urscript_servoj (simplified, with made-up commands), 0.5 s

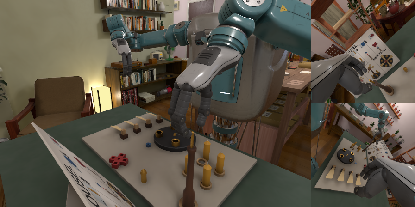R joints 58 73 -35 120 103 -76 -22, 407 -268 230, 0 0 -100, 42 91 0, 35, tips 15 22 124, 21 72 125, 4 72 125. L joints 81 41 -59 98 52 -87 47, 592 216 226, 0 0 -100, -100 0 0, 35, tips 15 -22 124, 24 -72 125, 6 -72 125. Torso joints 300. Base. Camera 842 392 382, -63 -69 -36, -74 68 -2
right: servoj([1.0182, 1.2705, -0.6166, 2.1028, 1.7941, -1.3178, -0.3904])
right: rq_move(161)
right: set_thumb([0.015, 0.022, 0.124])
right: set_index([0.021, 0.072, 0.125])
right: set_middle([0.004, 0.072, 0.125])
left: servoj([1.4143, 0.7156, -1.0251, 1.7166, 0.9020, -1.5182, 0.8267])
left: rq_move(161)
left: set_thumb([0.015, -0.022, 0.124])
left: set_index([0.024, -0.072, 0.125])
left: set_middle([0.006, -0.072, 0.125])
set_torso([0.300])
set_base([0.000, 0.000, 0.0000])

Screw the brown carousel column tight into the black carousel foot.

right: servoj([1.0178, 1.2715, -0.6153, 2.1019, 1.7972, -1.3165, -0.3890])
right: set_thumb([0.015, 0.021, 0.125])
right: set_index([0.021, 0.071, 0.126])
left: servoj([1.3732, 0.7207, -1.0357, 1.7279, 0.8715, -1.4864, 0.8409])
left: rq_move(160)
left: set_thumb([0.016, -0.021, 0.125])
left: set_middle([0.007, -0.072, 0.125])
